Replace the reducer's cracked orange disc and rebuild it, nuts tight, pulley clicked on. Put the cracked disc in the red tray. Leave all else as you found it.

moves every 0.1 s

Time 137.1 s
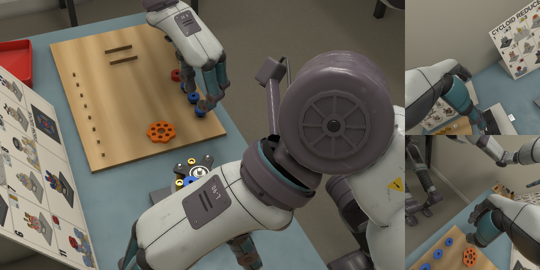C546 R499654425500600501558501419028t522534653i534582655m509582655e501585552 L497624314501600500593499538119t522514652i530370654m506370654e609624274

R499473461498539500500m500500499e505468491
R499482466498535501500t500499500e505464486
R499488468499532501500e505458481
R499492470499530501500e505457476
R499497472499528501500e502465474
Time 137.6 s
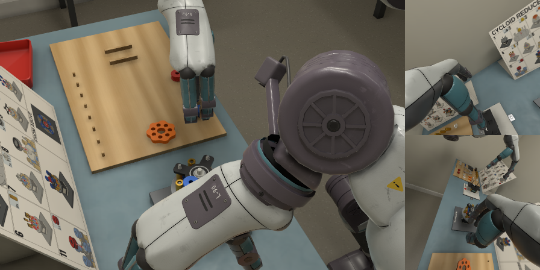C546 R498644407501600501499501400029t521533653i534582655m509582654e503565543 L497624314501600500593499538119t522514652i530370654m506370654e609624274

R499500473499527501500m500500501e496480474
R498502473499526501500e489494473
R498502472499527501500e483506469
R498503469500530501500e477513462
R499503467500533501500e474519454
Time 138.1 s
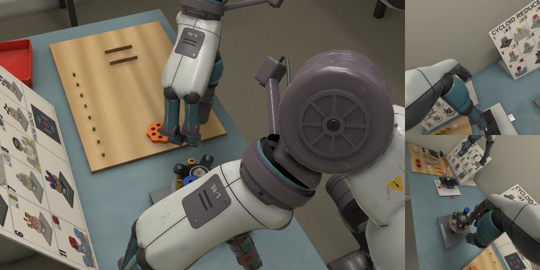C546 R497645392502600500451501413029t521533653i534582655m509582655e496562527 L497624314501600500593499538119t522514652i530370654m506370654e609624274

R499502463500535502500e473520443
R498503460500538502500e479509428
R498502462500537501500e490493425
R500502470501528501500
R500501482501518502500
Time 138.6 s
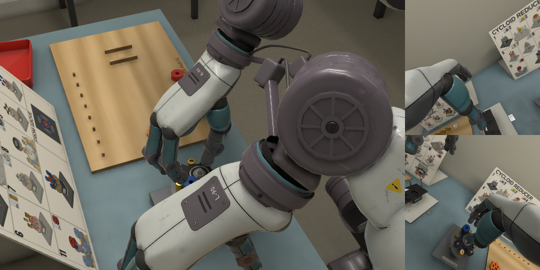C546 R497645375502600499411501453029t522533653i534582655m509582655e488564495 L497624314501600500593499538119t522514652i530370654m506370654e609624274

R500501493
hold
hold
hold
R499509499
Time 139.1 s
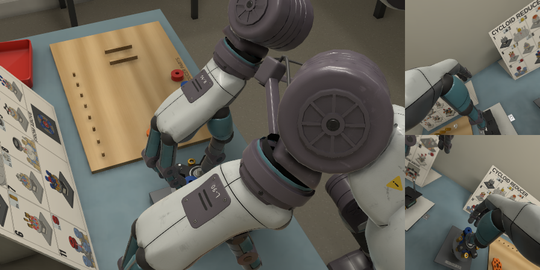C546 R497646372500600500407500463029t522533653i534582655m509582655e488563490 L497624314501600500593500538119t522514652i530370654m506370654e609624274

R499516500
R499517500
R500511500
R500506500
hold
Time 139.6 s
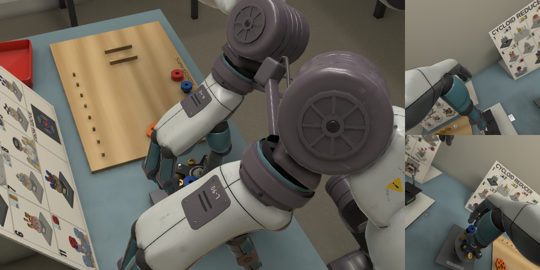C546 R496652372500600500407500463029t522533653i534582655m509582655e487567489 L497624314501600500593499538119t522514652i530370654m506370654e609624274

hold
Rt500501500i500498500m500498500
Rt500504500i500495500m500494500
hold
Rt500504500i500495500m500494499
